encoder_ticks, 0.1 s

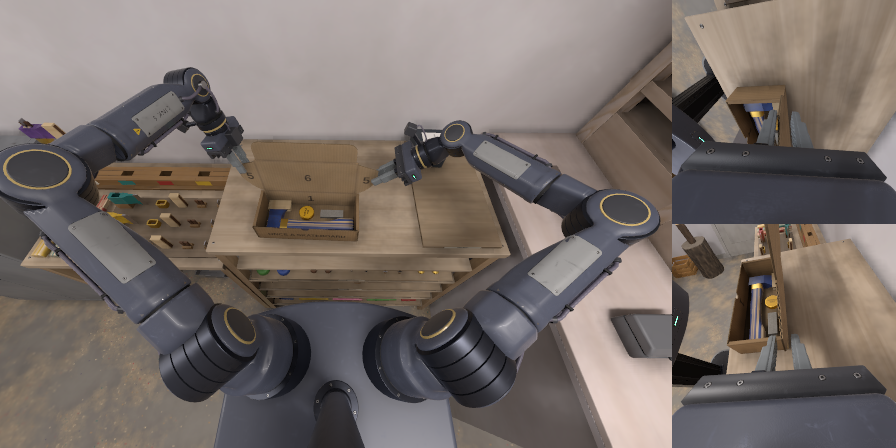R joints 47 61 68 89 -27 58 -69, 515 -107 146, -1 79 -62, 100 -3 -6, 20. L joints 37 47 53 71 140 -86 -86, 536 274 165, -11 -25 -96, 98 -20 -5, 20. Torso joints 576. Base. Head 1 60. Camera 41 1 693, 50 1 -87, 2 -100 0
2585,2744,2825,3065,1741,2711,1261,20,2464,2584,2650,2853,3636,1070,1067,20,576,0,0,2048,2058,2728

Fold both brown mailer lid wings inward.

2582,2746,2822,3070,1738,2700,1262,0,2460,2585,2650,2862,3636,1076,1077,0,576,0,0,2048,2058,2728
